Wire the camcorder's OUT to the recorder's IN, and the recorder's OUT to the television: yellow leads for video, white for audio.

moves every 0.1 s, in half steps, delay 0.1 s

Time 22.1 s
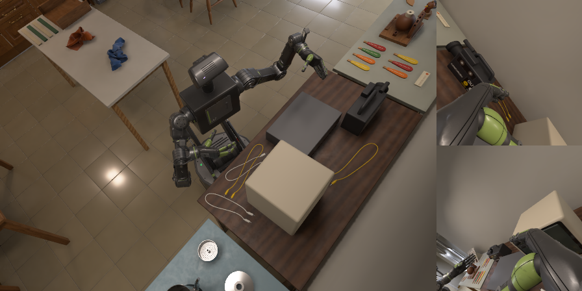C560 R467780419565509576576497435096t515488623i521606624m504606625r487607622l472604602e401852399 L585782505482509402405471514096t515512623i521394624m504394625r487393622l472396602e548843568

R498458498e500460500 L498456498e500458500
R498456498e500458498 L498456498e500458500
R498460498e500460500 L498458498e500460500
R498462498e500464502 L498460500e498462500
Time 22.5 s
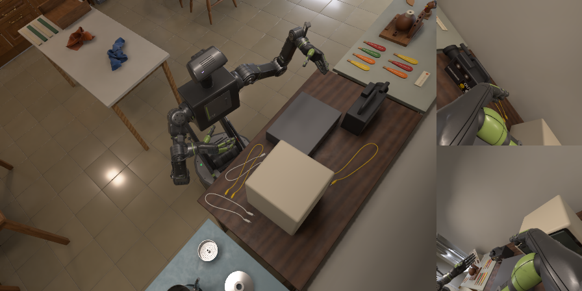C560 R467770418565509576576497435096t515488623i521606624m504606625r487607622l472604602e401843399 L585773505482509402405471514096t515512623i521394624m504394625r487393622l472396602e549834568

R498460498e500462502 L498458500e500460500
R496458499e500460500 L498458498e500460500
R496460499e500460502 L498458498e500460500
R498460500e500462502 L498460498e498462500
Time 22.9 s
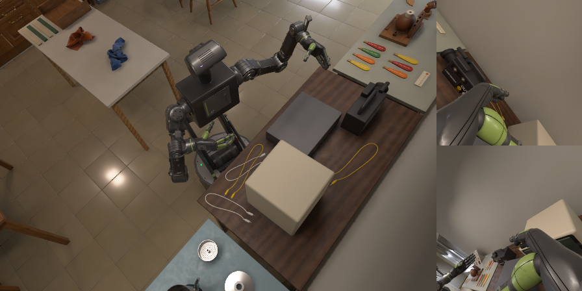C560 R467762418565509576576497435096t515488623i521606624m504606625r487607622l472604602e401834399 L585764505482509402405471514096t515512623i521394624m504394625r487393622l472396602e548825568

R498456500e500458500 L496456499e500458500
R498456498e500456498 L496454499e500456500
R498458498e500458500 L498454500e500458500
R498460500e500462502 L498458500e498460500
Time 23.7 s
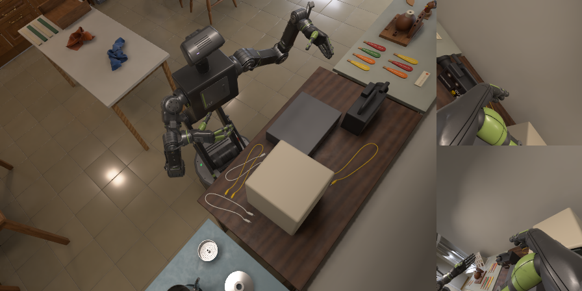C560 R468744418565509576576497435096t515488623i521606624m504606625r487607622l472604602e401816400 L585746505482509402405471514096t515512623i521394624m504394625r487393622l472396602e548807568

R496482499e499482508 L498480502e496482499
R496490499
L496496499
hold
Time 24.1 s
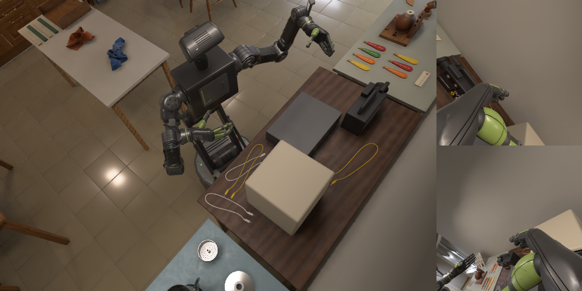C560 R468742418565509576576497435096t515488623i521606624m504606625r487607622l472604602e401814400 L586744505482509402405471514096t515512623i521394624m504394625r487393622l472396602e547805567

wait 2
Rm500499500
Ri498500500m500488501r500494501l500499500
Ri496500500m500457488r500467498l502482507
Ri495500500m502442464r502439474l505451500
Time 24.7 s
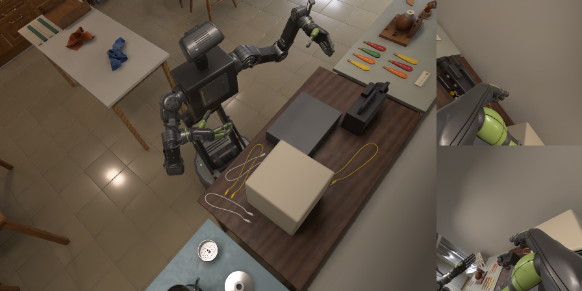C560 R468741418565509576576497435096t515488623i520606624m504598626r487602622l472603603e401814400 L585744505482509402405471514096t515512623i521394624m504394625r487393622l472396602e547805567

Rm502457455r502446453l507438474
Ri498500500m502481466r504471452l505458454
Rr502493474
Rm500498493r500499492l501500481
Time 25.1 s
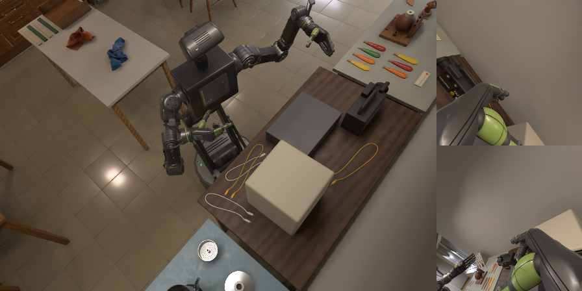C560 R467741418565509576576497435071t515488623i516605624m506544580r490540574l478538571e401814400 L585744505482509402405471514096t515512623i521394624m504394625r487393622l472396602e547805567

Rm500500496r500500495l501500493
B499502500
B497507500
B494516500
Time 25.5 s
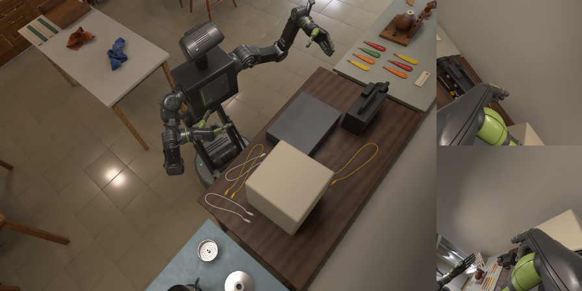C560 R468742418565509576576497435072t515488623i515606624m506543575r490540567l479539560e402814401 L586744505482509402405471514096t515512623i521394624m504394625r487393622l472396602e548804569

R501498506 B491525500
B488533500
B485540500
B483546500
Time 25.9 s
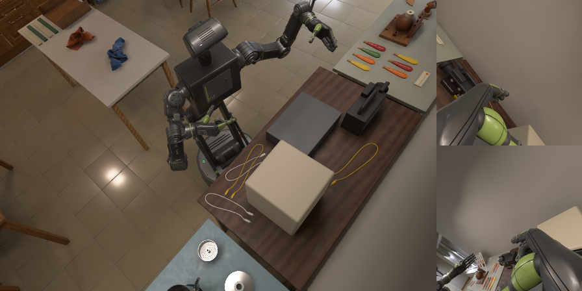C560 R475742429565509576576497435072t515488623i515606624m506544575r490540567l479539560e410814413 L593744515482510402405471514096t515512623i521394624m504394625r487393622l472396602e557805580

B481551500
B479555501
B478557501
B479557500
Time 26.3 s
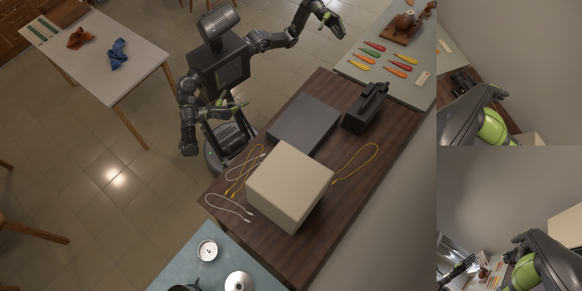C560 R490742449564509576576497436072t515488623i515606624m506544575r490540567l479539560e425814434 L607744536483509402405471514096t515512623i521394624m504394625r487393622l472396602e572804602

B479557500
B479556500
B480554500
B482550500
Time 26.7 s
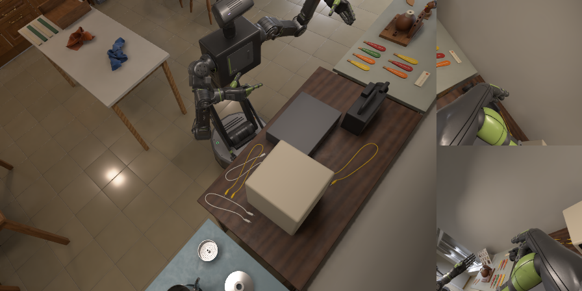C560 R506742472564509576576497436072t515488623i515606624m506544575r490540567l479539560e441814456 L623744558482509402405471514096t515512623i521394624m504394625r487393622l472396602e587804623

B484544500
B486537500
B488529500
B492521500
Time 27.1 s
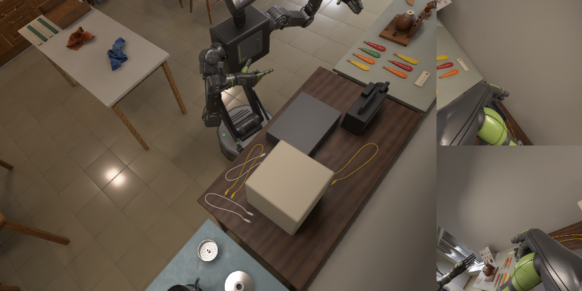C560 R517741488564509576576497436072t515488623i515606624m506544575r490540567l479539560e451814471 L635744575482509402405471514096t515512623i521394624m504394625r487393622l472396602e598804638

B495513500
hold
hold
L497500493t500499500i500501500m500501500r500501500l500501500 B500500500
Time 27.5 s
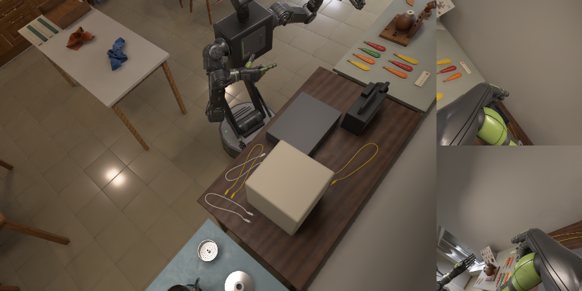C560 R520741492564509576576497436072t515488623i515606624m506544575r490540567l479539560e453814474 L637744579482509402405471514096t515512623i521394624m504394625r487393622l472396602e600804641

L498518488505504495500t500496501i500502501r500502500
L501542482510510487500t500485503i500508502m500506500r500504500l500502501
L500562470515516482500t500498501i500503501m500504500
L497574455520518477500t500498500i500504500m500505500r500505500l500502502
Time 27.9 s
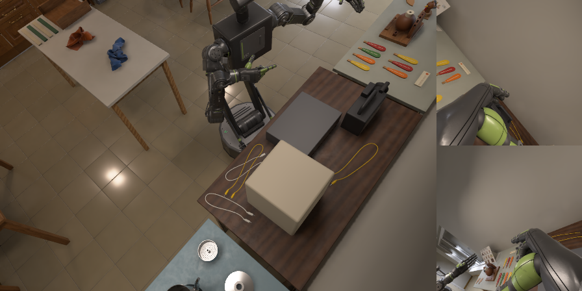C560 R520742492564509576576497436072t515488623i515606624m506544575r490540567l479539560e453814474 L637750575478516404404476518090t515503625i521400626m504398625r488396622l472397603e597809640

L499584441523520469500t500499500i500501500m500501500r500504500l500504502
L504588432526522463500t500484502i500507502m500503501r500505500l500505503
L511584427526524459500t500498500i500504500m500505500r500505500l500504502
L520580422525524455500t500498498i500502499r500505500l500504502
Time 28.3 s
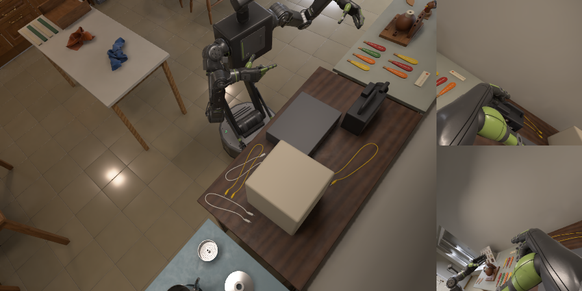C560 R520742492564509576576497436072t515488623i515606624m506544575r490540567l479539560e453814474 L638770562470539413405495531079t515496627i521404627m504401626r488402622l472403606e594813638

L525570413523524455500t500507497m500504499r500505500
L526562407522524459500t500501499i500502499m500505500r500505500l500504502
L527556403520524461500t500496500i500504500m500505500r500504500
L527552401518522460500t500494500i500505500m500505500r500505500l500504501
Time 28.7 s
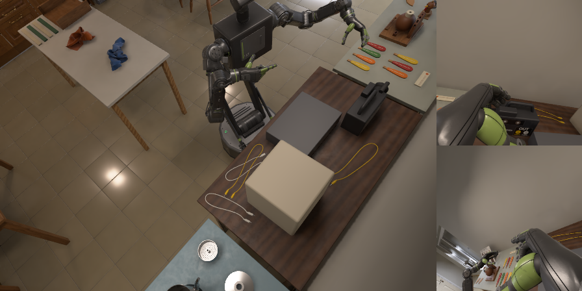C560 R520742492564509576576497436072t515488623i515606624m506544575r490540567l479539560e453814474 L644787542471563428415517550078t515500624i521407625m504407625r488409622l472408608e601809635

L527550399516518458500i500505500m500505500
L527548399514512460500t500496500i500505500m500505500r500505500l500504501
L524544396514502460500t500495500i500505500m500505500l500503500
L518540391516490458500t500491500i500504500m500502500r500505500l500504500
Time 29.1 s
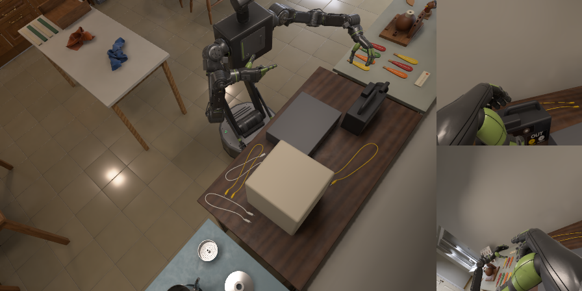C560 R520742492564509576576497436072t515488623i515606624m506544575r490540567l479539560e453814474 L651800520484579441430533564065t515494624i521413625m504414625r488414621l472412609e611803624

L516536391516482458500t501474497i500513499m500506499r500504500l500503500e511536388
L514534393516480460500t500497500i500502500m500501500l500503500
L513540413510484471500t501488498i500509499m500507499r500502500
L513546439505490482500t499510501i500498501m500502501
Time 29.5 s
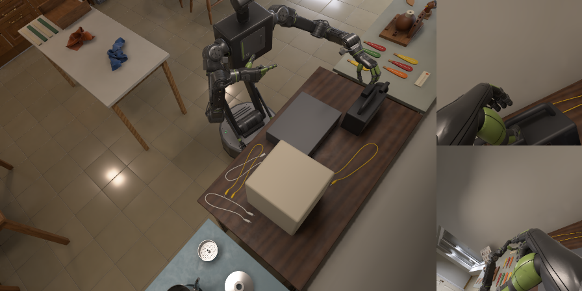C560 R520742492564509576576497436072t515488623i515606624m506544575r490540567l479539560e453814474 L655810497514587452435545562045t515479624i521421625m504418625r488418622l472417609e612811601

L512544463i500499500
L509534479
L505518491t500504500
Li500499500
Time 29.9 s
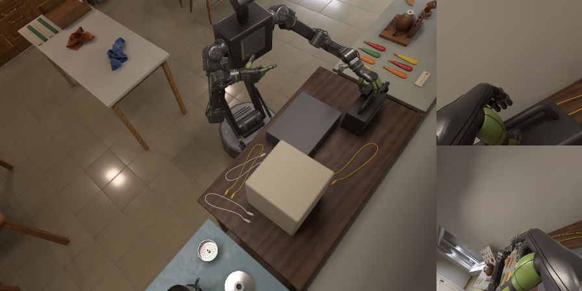C560 R520742492564509576576497436072t515488623i515606624m506544575r490540567l479539560e453814474 L658819489519586453436547561051t514486624i521420625m504420626r488419622l472417609e609814595

hold
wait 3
L497496504
hold
L497496504
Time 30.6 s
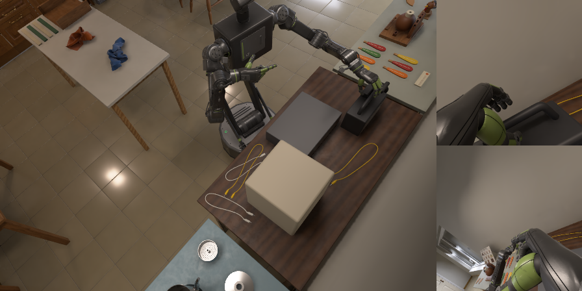C560 R520742492564509576576497436072t515488623i515606624m506544575r490540567l479539560e453814474 L658819489519586453436547560052t515487624i521420625m504420626r488419622l472417609e609814595

L498496502
hold
L498500500
L501512496
L505526493
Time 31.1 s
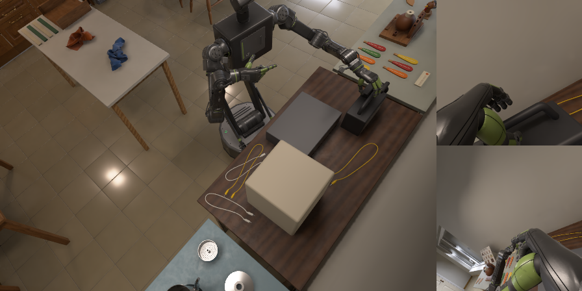C560 R520742492564509576576497436072t515488623i515606624m506544575r490540567l479539560e453814474 L658820489519586453436547560052t515487624i521420625m504420626r488419622l472417609e609814595

L505530491
L503524492
L503518494
L503514494
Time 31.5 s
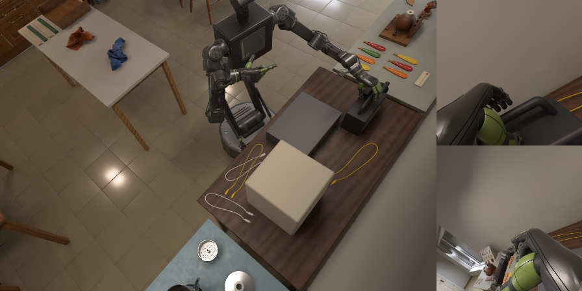C560 R520742492564509576576497436072t515488623i515606624m506544575r490540567l479539560e453814474 L660826487519586453435547560052t515487624i521420625m504420626r488419622l472417609e607816593

L503510496
L501510496t500495500i500505500m500505500r500505500l500505500
hold
L500500502t500495500i500505500m500506500r500505500l500505500
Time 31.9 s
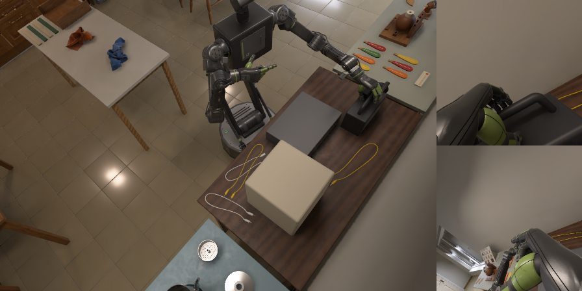C560 R520742492564509576576497436072t515488623i515606624m506544575r490540567l479539560e453814474 L660829486519586453436547560047t515485624i521422625m504423626r488422622l472420609e607817592

Lt500496500i500505500m500506500r500505500l500505500
L500498502502498500500t500496500i500505500m500506500r500505500l500505500
Lt500496500i500505500m500506500r500505500l500505500
Lt500496500i500505500m500506500r500505500l500505500
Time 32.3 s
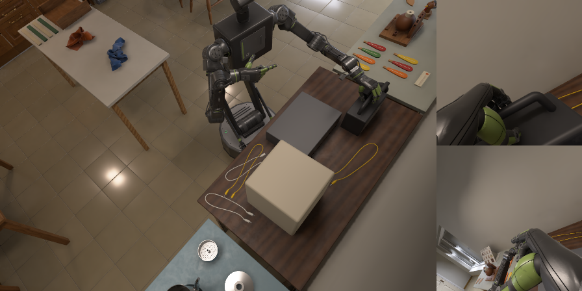C560 R520742492564509576576497436072t515488623i515606624m506544575r490540567l479539560e453814474 L661829486520587454435547560035t515480624i521429625m504430626r488428622l472427609e607816592

Lt500496500i500504500m500506500r500505500l500505500
Lt500496500i500505500m500506500r500505500l500505500
Lt500496500i500505500m500506500r500505500l500505500
Lt500495500i500505500m500506500r500505500l501505500
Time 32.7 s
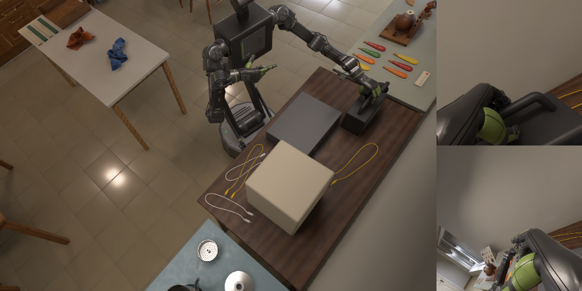C560 R520742492564509576576497436072t515488623i515606624m506544575r490540567l479539560e453814474 L661829486520587454435546560024t515475624i521434625m504438626r488434622l472433609e607816592

Lt500495500i500505500m500506499r500505500l501505500
Lt500495500i500505500m500506499r500505500l500505500
Lt500495500i500505500m500505500r500505500l500501500
Lt500495500i500501500m500504500r500505500l500499500
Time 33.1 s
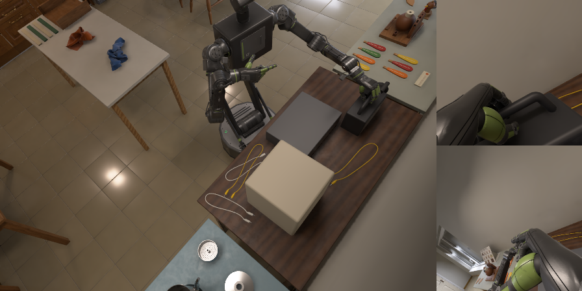C560 R520742492564509576576497436072t515488623i515606624m506544575r490540567l479539560e453814474 L661829486520587454435547560012t515469624i521440626m504445625r488441622l472438609e607816592

Lt500495500i500499500m500504500r500505500
Lt500495500r500505500
Lt500495500r500505500
Lt500495500m499500500
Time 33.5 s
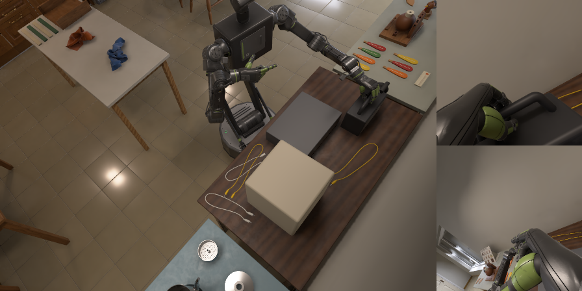C560 R520742492564509576576497436072t515488623i515606624m506544575r490540567l479539560e453814474 L661829486519587454435546560004t515463624i521439626m504449625r488447622l472436609e607816592

Lt500495500r500501500
Lt500496498i500504499m500502499r500502499l500501500
Lt502481491i499513496m501506497r500504498l500502500
Lt505465479i499522491m501511494r501506497l500503499
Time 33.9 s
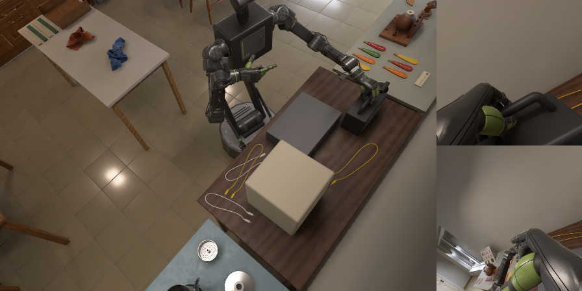C560 R520742492564509576576497436072t515488623i515606624m506544575r490540567l479539560e453814474 L661829486519587454435546560000t516457624i521440625m504449625r487448622l472437609e607816592

Lt507457469i499527486m501514492r501508496l501504499
Lt507460471l501504499
L495490503t506462472m502510494r501505498
L495484503
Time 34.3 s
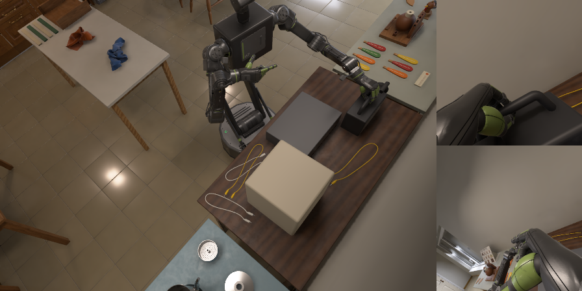C560 R520742492564509576576497436072t515488623i515606624m506544575r490540567l479539560e453814474 L661830486519587455435546561000t516452621i520444624m505453623r487451620l472440609e607816592

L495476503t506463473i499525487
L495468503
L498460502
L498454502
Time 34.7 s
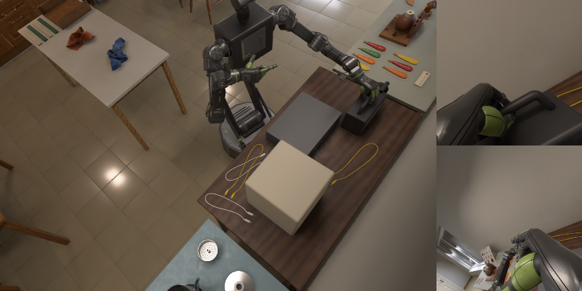C560 R520742492564509576576497436072t515488623i515606624m506544575r490540567l479539560e453814474 L660830486518588456435544561000t516453621i521444624m504454623r488451620l472440609e607816592

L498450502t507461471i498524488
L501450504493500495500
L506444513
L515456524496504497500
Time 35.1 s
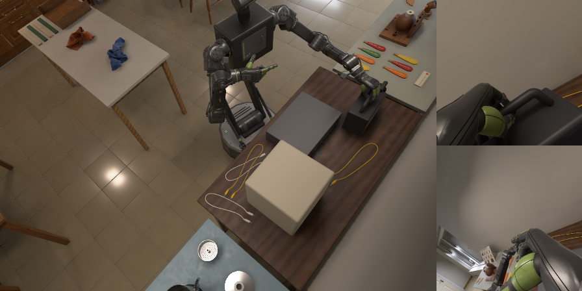C560 R520742492564509576576497436072t515488623i515606624m506544575r490540567l479539560e453814474 L662826486519586453435547560000t516453621i521445624m504455622r488453620l473442608e608815593

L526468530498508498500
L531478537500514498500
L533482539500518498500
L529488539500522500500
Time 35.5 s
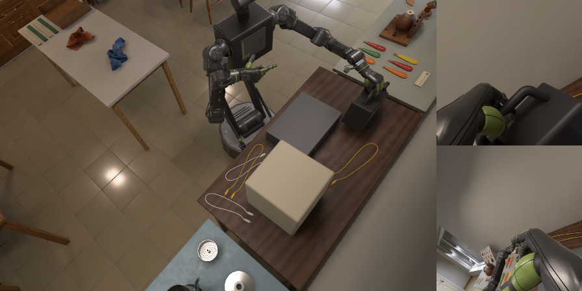C560 R520742492564509576576497436072t515488623i515606624m506544575r490540567l479539560e453814474 L667822492516586451441548565000t517451620i522444624m504456622r488453619l473442608e613808600

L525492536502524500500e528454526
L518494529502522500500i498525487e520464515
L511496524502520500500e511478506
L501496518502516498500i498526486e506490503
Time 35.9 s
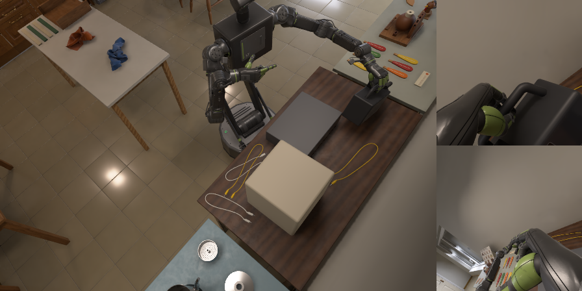C560 R520742492564509576576497436072t515488623i515606624m506544575r490540567l479539560e453814474 L670821497507585448452548573000t518451620i521443624m504457621r489455619l473442608e617801605

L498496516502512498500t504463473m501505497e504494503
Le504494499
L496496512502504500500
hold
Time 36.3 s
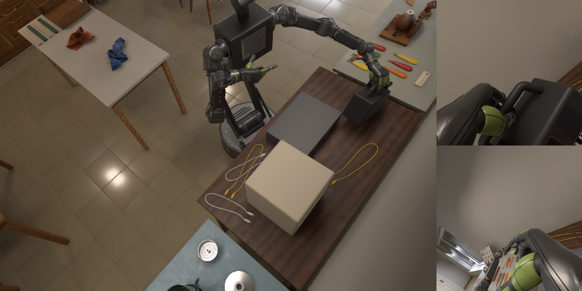C560 R520742491564509576576497436072t515488623i515606624m506544575r490540567l479539560e453814474 L670821498504585448457549576000t519450620i521442624m504458621r489455619l473442608e617801606

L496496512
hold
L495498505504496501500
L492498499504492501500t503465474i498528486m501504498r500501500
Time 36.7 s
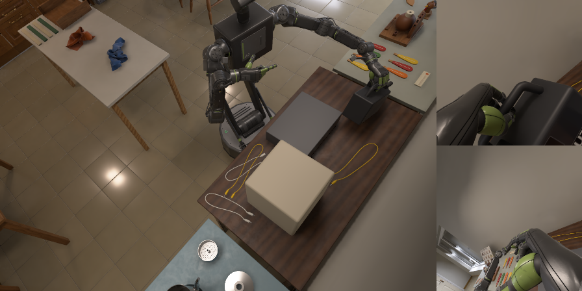C560 R520742492564509576576497436072t515488623i515606624m506544575r490540567l479539560e453814474 L670821498504585448457549576000t519450620i521442624m504458621r489455619l473442608e617801606

L487498490502488498500
L483496481502484498500
L481494479502484500500t503465474m500507496r500502499
L481488477500486500500
